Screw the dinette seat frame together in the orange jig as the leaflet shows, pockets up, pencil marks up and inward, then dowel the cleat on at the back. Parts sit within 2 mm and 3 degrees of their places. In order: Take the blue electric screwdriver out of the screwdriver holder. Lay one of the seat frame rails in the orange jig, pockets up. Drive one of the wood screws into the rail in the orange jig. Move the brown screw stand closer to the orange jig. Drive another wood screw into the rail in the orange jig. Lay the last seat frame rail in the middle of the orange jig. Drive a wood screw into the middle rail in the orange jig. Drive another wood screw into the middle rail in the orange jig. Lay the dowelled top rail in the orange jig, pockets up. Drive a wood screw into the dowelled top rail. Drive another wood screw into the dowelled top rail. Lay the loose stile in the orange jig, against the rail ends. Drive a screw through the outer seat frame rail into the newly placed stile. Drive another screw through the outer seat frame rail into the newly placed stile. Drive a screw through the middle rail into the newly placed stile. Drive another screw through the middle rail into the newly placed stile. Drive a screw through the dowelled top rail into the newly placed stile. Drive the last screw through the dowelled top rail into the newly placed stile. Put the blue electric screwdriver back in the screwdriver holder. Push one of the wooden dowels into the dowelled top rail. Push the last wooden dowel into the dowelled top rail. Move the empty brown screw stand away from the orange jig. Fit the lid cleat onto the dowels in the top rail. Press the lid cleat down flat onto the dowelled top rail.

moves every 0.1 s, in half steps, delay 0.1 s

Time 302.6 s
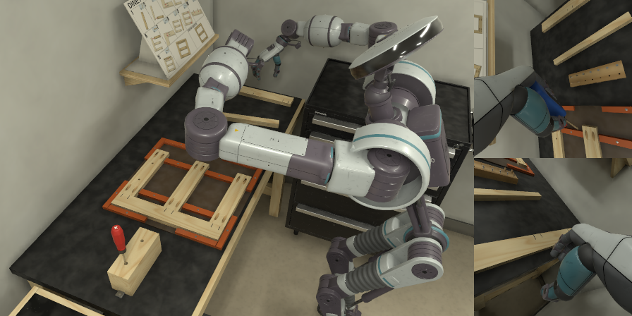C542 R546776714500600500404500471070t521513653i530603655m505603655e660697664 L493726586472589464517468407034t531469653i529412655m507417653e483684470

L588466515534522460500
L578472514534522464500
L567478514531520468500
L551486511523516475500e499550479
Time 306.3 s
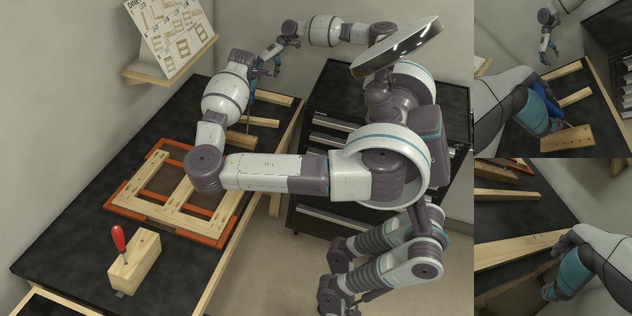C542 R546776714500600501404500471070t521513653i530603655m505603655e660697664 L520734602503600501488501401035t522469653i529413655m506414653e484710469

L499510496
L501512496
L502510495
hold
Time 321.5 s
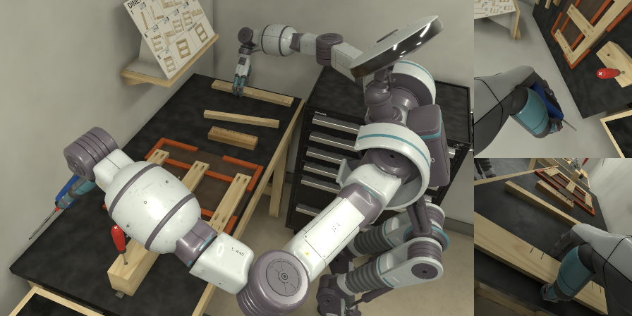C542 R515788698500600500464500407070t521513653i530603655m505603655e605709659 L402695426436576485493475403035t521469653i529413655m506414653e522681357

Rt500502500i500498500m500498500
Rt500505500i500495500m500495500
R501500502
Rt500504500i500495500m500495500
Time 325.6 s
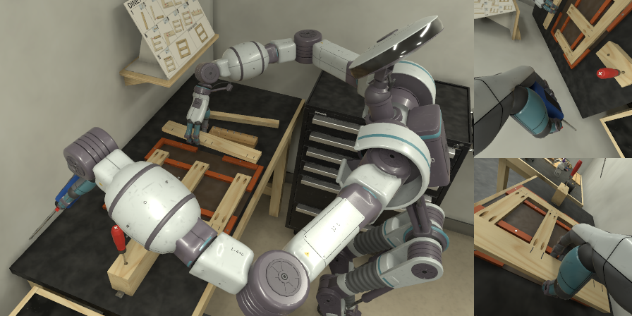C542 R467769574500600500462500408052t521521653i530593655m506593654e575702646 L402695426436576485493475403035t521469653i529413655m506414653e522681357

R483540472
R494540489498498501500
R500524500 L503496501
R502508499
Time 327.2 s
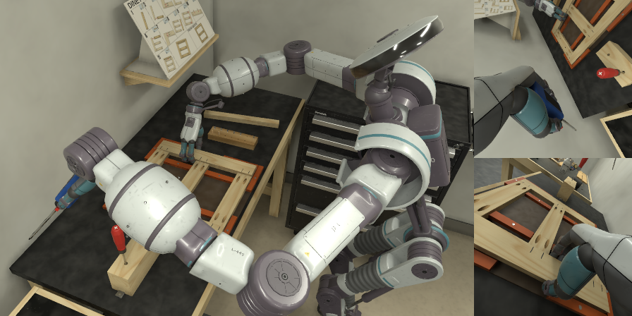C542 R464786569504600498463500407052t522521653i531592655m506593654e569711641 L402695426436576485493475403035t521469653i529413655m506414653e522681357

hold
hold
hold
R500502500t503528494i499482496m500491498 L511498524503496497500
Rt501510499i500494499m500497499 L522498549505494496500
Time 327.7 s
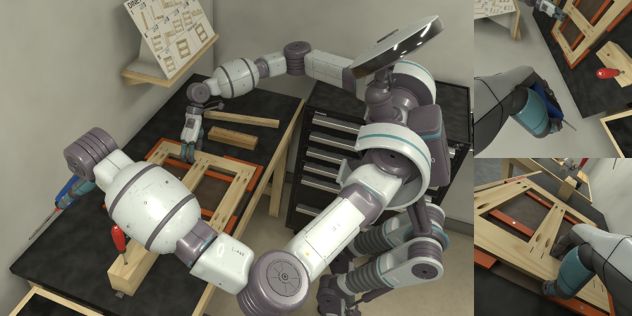C542 R464786569503600498463500407052t522521653i530592655m506593654e570711641 L402695427437576485493476403035t521469653i529413655m506414653e522681357

Rt500499500i500501500m500501500 L536500583506490494500
L546502603507486491500e482492515
Ri500501500m500501500 L554502619509484490500e477490523
R501498502t500500499i500501500m500501500 L555500623509484490500e472490527
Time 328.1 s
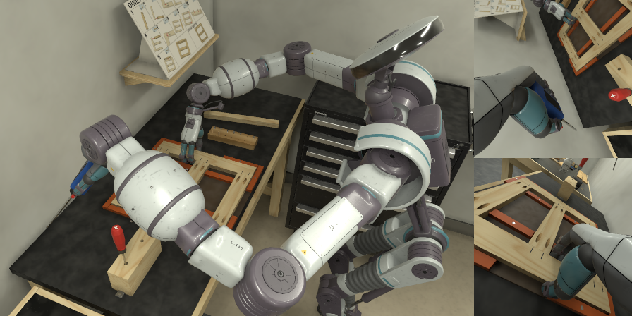C542 R464786569503600498463500407056t522518653i531594655m506594654e570711640 L410696444442580484500480402035t520469653i529413655m506414653e519680360

R501478502t500498500i500503500m500503501 L556502626509484490500e465490534
R500454500t500494500i500507500m500508501 L556500626511484490500e463486539
R500432500t500496500 L558502626511484490500e461486544
R506430504501502502500t500498500i499503500m500504500 L559504623511482490500e458486549
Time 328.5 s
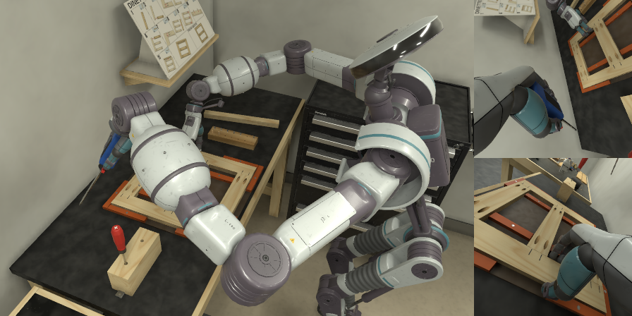C542 R464780569504600498463500407064t521515653i531599655m506600655e570707642 L421697470450585483511487402035t520469653i529413655m506414653e511678368

R514444521501508504500t500501500m500499500 L558504624511482490500e457484556
R524464542501516504500 L558504626512484491500e456482561
R538486571502524506500 L558502626512484491500e456482567
R549498595503528509500 L558504626511482490500e454484574
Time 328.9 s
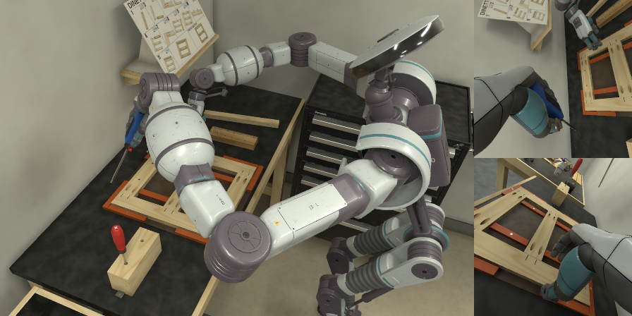C542 R467770575501600500456500410065t521515653i530601655m506601655e579701648 L433698496458589483523493403035t520469653i529413655m506414653e502674381

R559502610503528509500 L558502624511482490500e455482580
R563502615503526508500 L559504623509482490500e457482586
R564502617503524508500 L559504623511484490500e460482589
R562504618503522508500 L559506623511484490500e464484594
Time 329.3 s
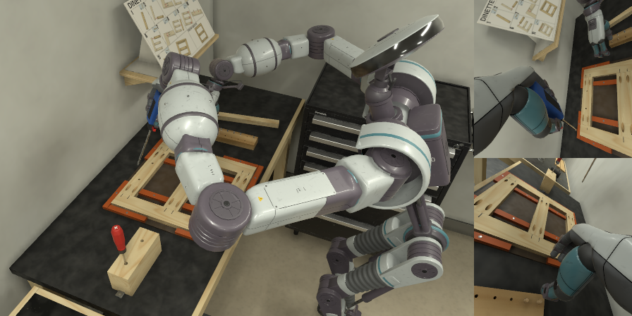C542 R479770598495600502439499421065t521515653i530601655m506600655e603699659 L445699522467593484536497407035t520469653i529413655m506414654e493671399

R562504618502520506500 L557506622512482491500e467484597
R562502618502518506500 L557506622512482491500e470484606
R560500619502516506500 L558504624511482490500e475484607
R562502618504516505500 L558508619511482490500e478492610
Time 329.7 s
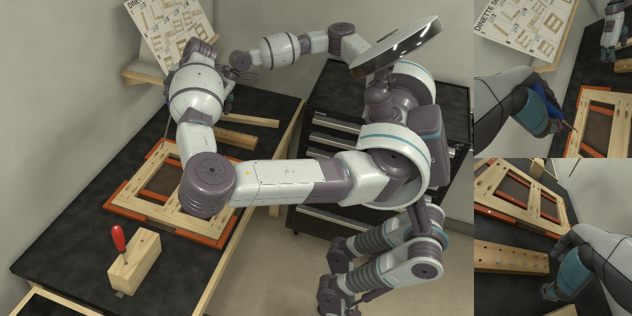C542 R492771627490599505428496431065t521515653i530601655m506600655e624699664 L459702552477597489549501413035t520469653i529413655m506414654e486667421

R560500619504516505500 L555508612510484492500e484494604
R560502619503516503500 L551508599510486492500e490496595
R560502619503516503500 L538506576508488493500e494498572
R560500619504516505500 L525502551505492496500e497496550
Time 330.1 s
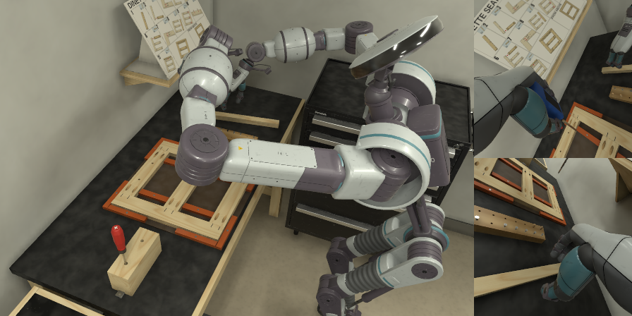C542 R503771649488599508421496439065t521515653i530601655m506600655e641698665 L468704571484598492558503419035t520469653i529413655m506414654e483666440

R559500617504516505500 L513500523
R559500617505516502500
R559504617505516502500
R557502617504516505500
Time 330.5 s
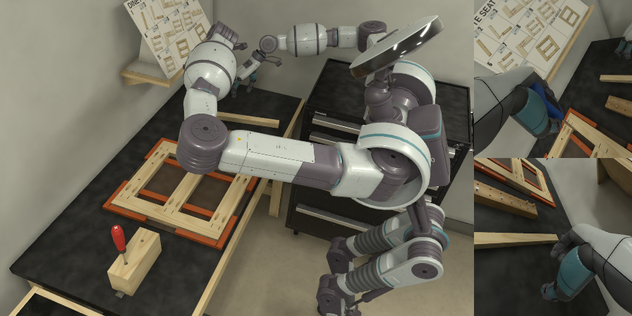C542 R516771677486598513414494449065t521515653i530601655m506600655e653697665 L471704576485599493560504420035t520469653i529413655m506414654e483666444

R558504619503514503500
R559502621503514503500e526488497
R559502621505516502500
R557498617506516504500
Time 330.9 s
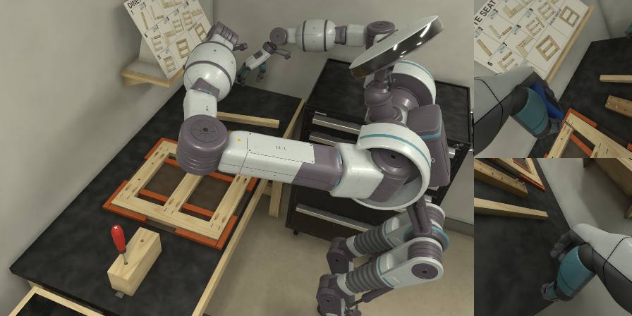C542 R528772703485597516409493459065t521515653i530601655m506600655e659696664 L471704576485599493560504420035t520469653i529413655m506414654e483666444

R554502608505514502500 L500496500
R550502597503512503500
R535502573503510503500
R524502549
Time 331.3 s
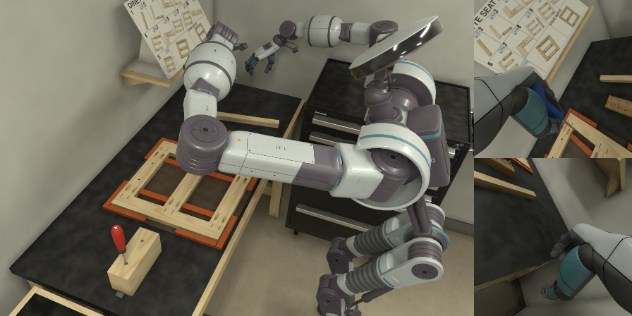C542 R537772722484597519406492466065t521515653i530601655m506600655e661696663 L471704576485599493560504420035t520469653i529413655m506414654e483666444

R511500524
R503498508502502499500
hold
hold
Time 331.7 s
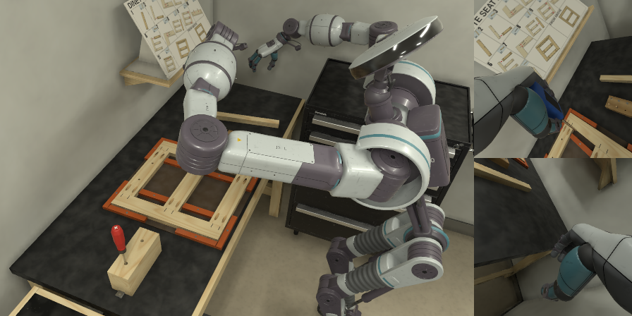C542 R539772726484597521406492468065t521515653i530600655m506600655e661697664 L471704576485599493560504420035t520469653i529413655m506414654e483666444

hold
hold
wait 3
B496500500
B484500499
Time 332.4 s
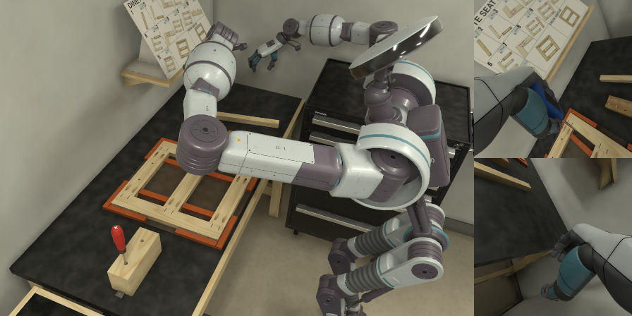C542 R540773726485597521406492468065t521515653i530600655m506600655e661696663 L471704576485599493560504420035t520469653i529413655m506414654e484666443

B468500499
B454500498
B445500498
L513488495 B443500497
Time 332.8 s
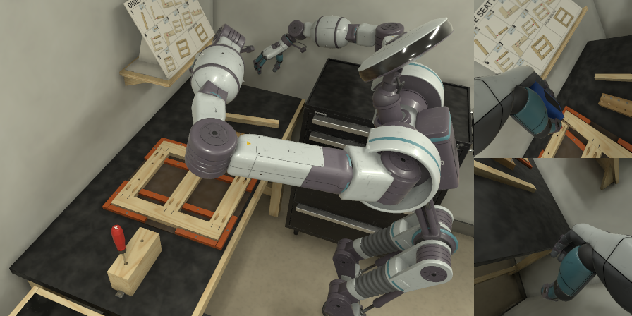C542 R556772721485597521405492468065t521515653i530600655m506600655e677697657 L487704571485599493559503420035t520469653i529413655m506414654e499666438

B447500498
B457500498
B471500499
hold
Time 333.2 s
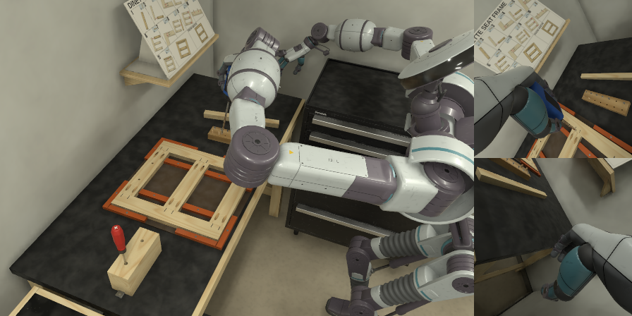C542 R575772714484596521405491469065t521515653i530600655m506600655e696697650 L505703564484599493559504419035t520469653i529413655m506414654e516666432

hold
hold
hold
hold
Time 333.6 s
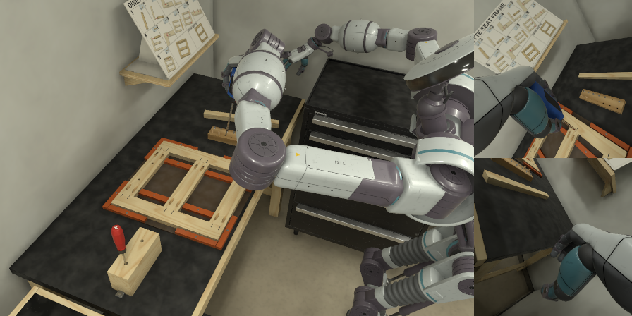C542 R575773714485597521405492469065t521515653i530600655m506600655e696697650 L504705565485599493559504419035t520469653i529413655m506414654e516666432

hold
hold
hold
hold
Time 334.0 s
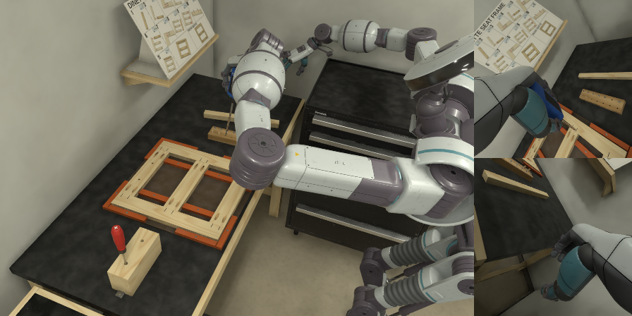C542 R576772714484597521405492469065t521515653i530600655m506600655e696696650 L506703564484599493559504419035t520469653i529413655m506414654e516666432

hold
hold
L507502519501492497500
L509510542503484497500
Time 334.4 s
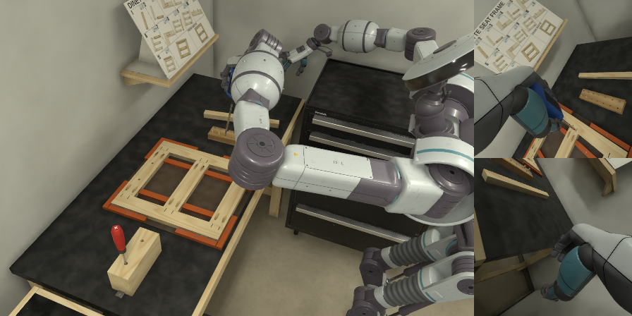C542 R575772714485597521405492469065t521515653i530600655m506600655e696697650 L505704565485599493559504420035t520469653i529414655m506414654e516666433

L513522570506474494500
L516530590507466491500e508504597
L525536604509460488500e514506616
L528534607511456490500e521508622
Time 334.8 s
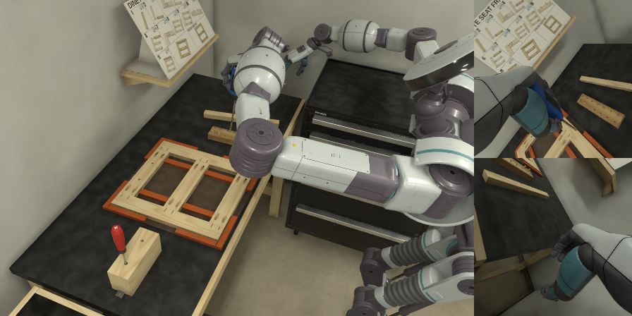C542 R575772714485597521405492469065t521515653i530600655m506600655e696696650 L508709580492600495575502433035t520469653i529414655m506414654e517668453

L529532598512458493500e524514613
L525532582511464496500e524516596
L518520562509472497500
L512514540506482498500
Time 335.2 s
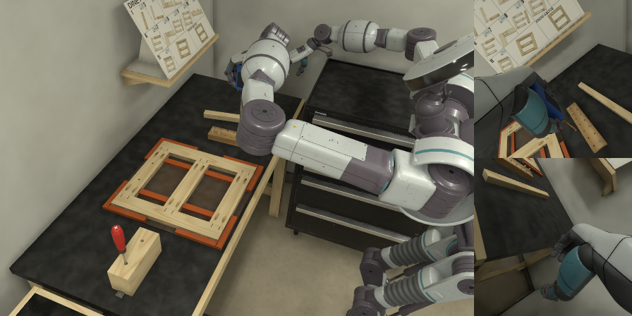C542 R576772714485597521405492469065t521515653i530600655m506600655e696697650 L513716599499600501590502457035t520469653i529414655m506414654e522671473

L507506519504490499500
hold
L500496500501500502500
L500496500
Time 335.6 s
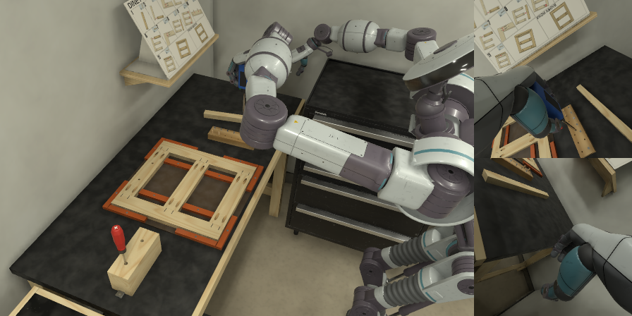C542 R575772714485597521405492469065t521515653i530600655m506600655e696697650 L515718603500600503593501463035t520469653i529414655m506414654e523672476

L500500500
L498514501
L495530504
L493544505e498518501
